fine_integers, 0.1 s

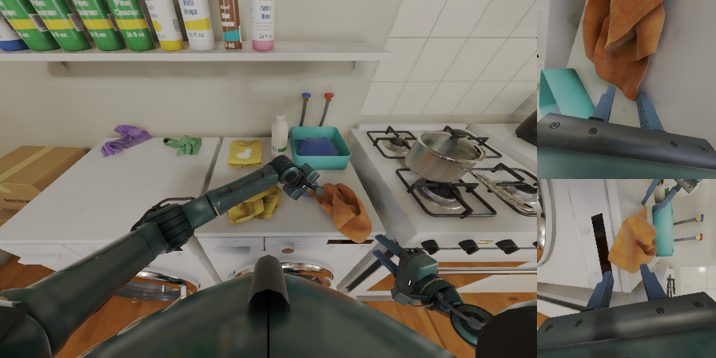R 328 -308 877, 88 24 -41, 40 10 91, 44. L 536 -155 877, 33 -55 -77, -40 65 -64, 36. Base. Head 0 45. Camera 110 0 1358, 71 0 -71, 0 -100 0
32751,-30760,87710,13477,17393,11306,4385,53629,-15482,87749,-7606,26909,-9765,3601,0,0,0,-4,7844

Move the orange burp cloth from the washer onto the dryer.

32778,-30779,87683,13482,17396,11306,4385,53729,-15762,87650,-7603,26894,-9812,3595,-3,-6,-1,1,7843
